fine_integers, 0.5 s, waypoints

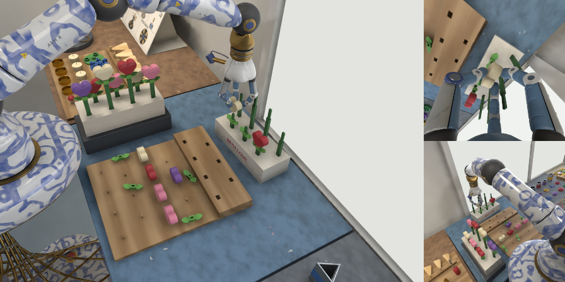R 670 -76 161, 0 -1 -100, 100 -1 0, 25, tips 0 -22 146, 17 10 145, -17 10 146. Base. Camera 162 -695 792, 40 58 -71, 84 -54 4
66985,-7595,16079,22286,22090,-55,2496,0,-2221,14621,1680,983,14497,-1697,1015,14552,0,0,0

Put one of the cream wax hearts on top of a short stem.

66941,-7622,14684,22224,22361,89,987,0,-1716,14415,1665,595,14397,-1605,669,14447,0,-8,-1
